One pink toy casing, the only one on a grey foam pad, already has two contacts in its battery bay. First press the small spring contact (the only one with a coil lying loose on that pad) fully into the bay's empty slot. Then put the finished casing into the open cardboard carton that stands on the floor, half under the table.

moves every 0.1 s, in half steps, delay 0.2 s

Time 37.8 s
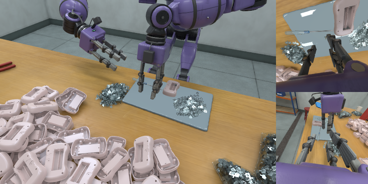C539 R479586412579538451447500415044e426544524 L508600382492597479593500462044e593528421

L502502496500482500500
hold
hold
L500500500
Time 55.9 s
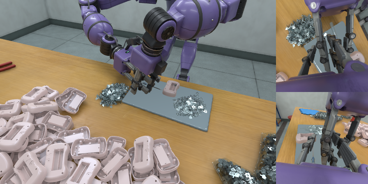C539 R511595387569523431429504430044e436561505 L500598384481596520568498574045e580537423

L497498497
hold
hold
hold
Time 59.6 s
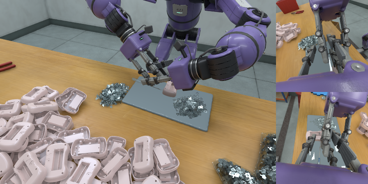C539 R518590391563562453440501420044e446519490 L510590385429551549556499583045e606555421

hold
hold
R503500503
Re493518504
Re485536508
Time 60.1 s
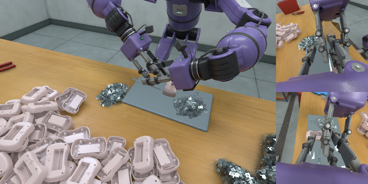C539 R518590391563562454440501420044e446519490 L510590385429550549556498583045e606555421

R503500503e485540508
Re488540505
Re487542509
Re488544508
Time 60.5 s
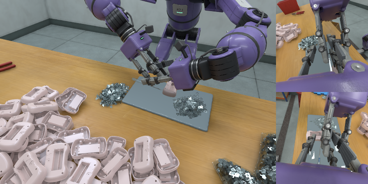C539 R518590391563562453440501420044e444524491 L510590385429550549556498583045e606555421

Re493538504
R504500502
R505500503503500500500 L501496499498498504500
R510500505505498503500 L503498500501498507500
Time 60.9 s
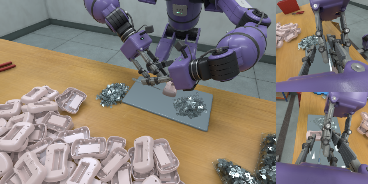C539 R518590391563562454440501420044e442533492 L510590385429550549556498583045e606555421

R511500506505496506500 L506496500502498509500
R514500506507496507500 L508496500504496510500
R515498508508496509500 L510496502505494512500
R518498508509496510500 L511494501506496513500
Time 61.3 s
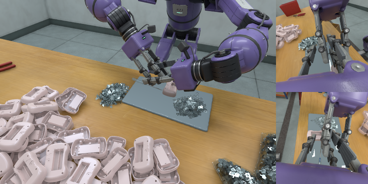C539 R520590391561566456441501419044e443531491 L511590386426546549555499583045e608557422

R516500509511496512500 L511496501508496515500
R516500509509496513500 L513496502508494515500
R519500510509494513500 L514496504506494516500
R518498511509494513500 L514496504506494516500
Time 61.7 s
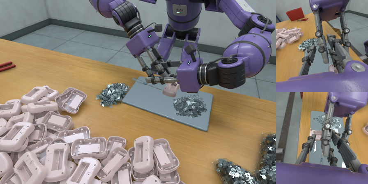C539 R522590393556574462443500418044e446526488 L514589387421536549553499585045e613561423

R518500511509494513500 L514496504508494517500
R516500509509496513500 L513496502508494517500
R518500511509496513500 L513496502506494516500
R516500509508496512500 L513496502506494513500
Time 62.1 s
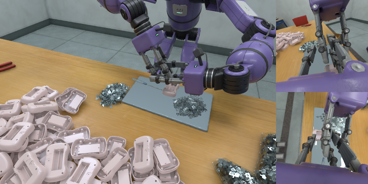C539 R525590394550580468446499416044e451521484 L517589388416526548550499587045e619566425

R516500509506496510500 L513496502505494512500
R514500509508496509500 L510498502504496513500
R511500506507498507500 L508498500502496511500
R509502508505498506500 L506498500502496509500
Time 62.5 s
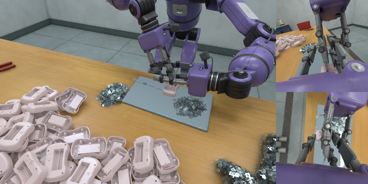C539 R528590396542587474449498414044e456517480 L521588389412514546547499589045e624570428

hold
L500498497500498503500
hold
hold
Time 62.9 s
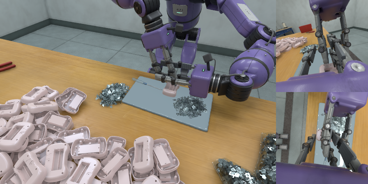C539 R529590397538589477451498413044e458516478 L522589390411509545545500589045e626573429

hold
R508500503 L503498497
R513500502 L507498496
R517502501 L512500495
R520502501 L514500495
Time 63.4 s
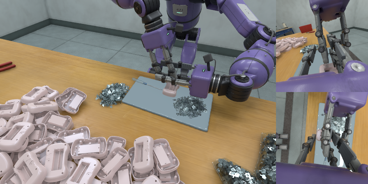C539 R529590397539589477451498413044e459516478 L522589390411509545545499589045e627573429

R521504500 L514502495
R523504501 L517502495
R525504501 L519502494
R525504501 L522500494
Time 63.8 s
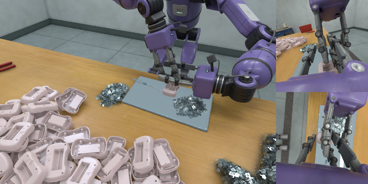C539 R532591396538589477451498413044e460516477 L525589389411509545545499589045e628573430

R524504500 L519500494
R524504500 L519502494
R523504501 L517502495
R520502501 L516500494
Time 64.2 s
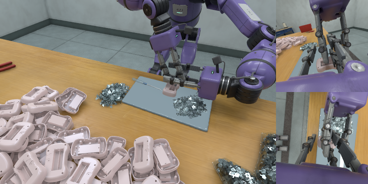C539 R537592396538589477451498413044e463516475 L530590389411509545545499589045e631573431

R517502501 L512500495
R514502501 L509500495
L504500496
R505500503
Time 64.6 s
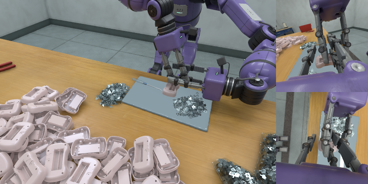C539 R540592395538589477451498413044e465516473 L533591388411509545545499589045e632573431

hold
hold
R504502502
R504502502503500500500 L499500496
R503504503 L499502496
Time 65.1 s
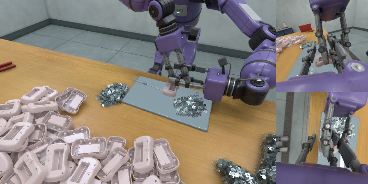C539 R541593395538589477451498413044e466516473 L534591388411509545545499589045e633573431

R503506503 L499504496
R504508504 L500506497
R504508504 L500506497500498503500
L499504496
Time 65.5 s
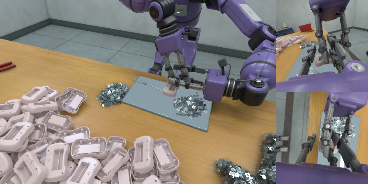C539 R541594395538590477451499413044e466517472 L534592388411509545545499589045e632573432

R503504503 L499502496
hold
hold
hold
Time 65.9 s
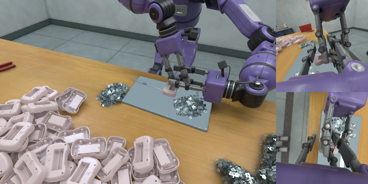C539 R541595395538590477451499413044e466517472 L534593388411508545545499589045e632574432

R504500504 L499498499
hold
R505500506 L500498500
hold
R505500506
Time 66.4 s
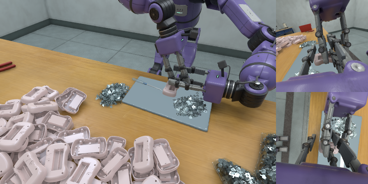C539 R541595395538590477451499413044e466517472 L534593388411508545545499589045e632574432

L499498499
hold
L500498497
hold
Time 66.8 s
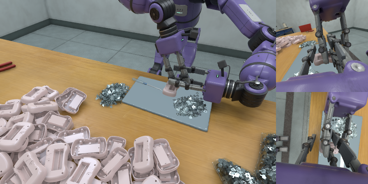C539 R542595396538590477451499413044e466517472 L534593389411508545545499589045e633574432

hold
hold
R503500503503498500500
R503500503504496499500
R503500503503496497500 L499500496
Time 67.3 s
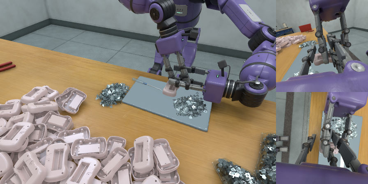C539 R542595396538590477451499413044e466517472 L535593389411508545545499589045e633574432

R503500503503496497500 L497502497
R503498503503496497500
R504498504503496497500
hold
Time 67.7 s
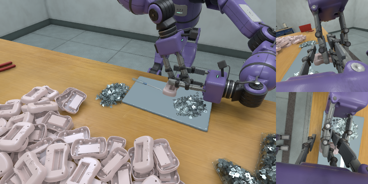C539 R541595396539590480454500411044e466518472 L534593389411508545545499589045e633574432

hold
L499500496497498500500
hold
hold
hold
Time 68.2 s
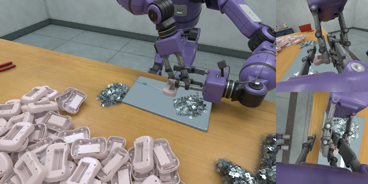C539 R541595396540590481455501411044e466519472 L534593389411508545545499589045e633574432

L499502496
R504500502
L499504496
R504502502
hold
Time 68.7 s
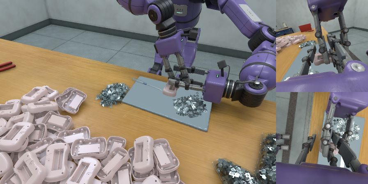C539 R541595396540590481455501411044e466519472 L534593389411508545545499589045e633574432

hold
hold
hold
hold
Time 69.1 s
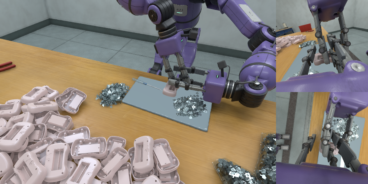C539 R542595396540590481455501411044e466519472 L534594389411508545545499589045e633575432

hold
hold
hold
hold
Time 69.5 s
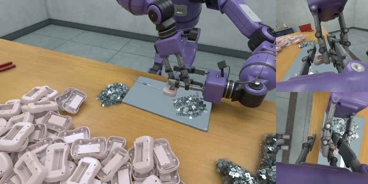C539 R542595396540590481455501411044e466519472 L534594389411508545545499589045e633575432

hold
hold
hold
hold
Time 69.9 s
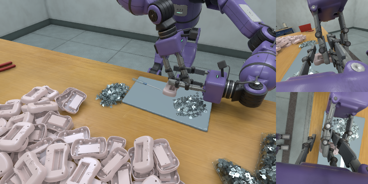C539 R542595396540590481455501411044e466519472 L534594389411508545545499589045e633575432

hold
hold
hold
hold
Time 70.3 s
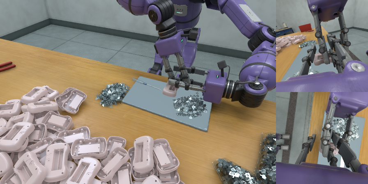C539 R542595396540590481455501411044e466519472 L534594389411508545545499589045e633575432

hold
hold
hold
hold
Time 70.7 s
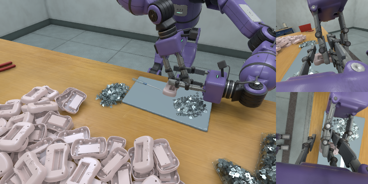C539 R542595396540590481455501411044e466519472 L534594389411508545545499589045e633575432

hold
hold
hold
hold
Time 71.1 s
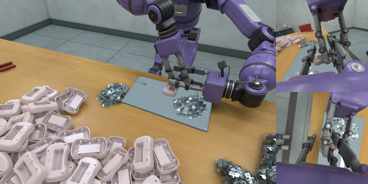C539 R542595396540590481455501411044e466519472 L534594389411508545545499589045e633575432

hold
hold
hold
hold
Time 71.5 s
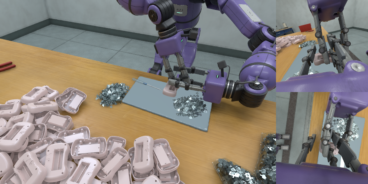C539 R542595396540590481455501411044e466519472 L534594389411508545545499589045e633575432

hold
hold
hold
hold
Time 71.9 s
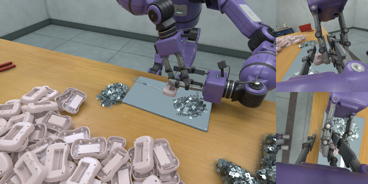C539 R542595396540590481455501411044e466519472 L534594389411508545545499589045e633575432

hold
hold
hold
hold
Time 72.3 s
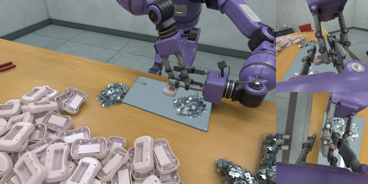C539 R542595396540590481455501411044e466519472 L534594389411508545545499589045e633575432

hold
hold
hold
hold
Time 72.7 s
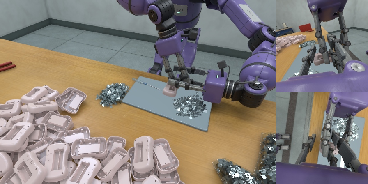C539 R542595396540590481455501411044e466519472 L534594389411508545545499589045e633574432

hold
hold
hold
hold
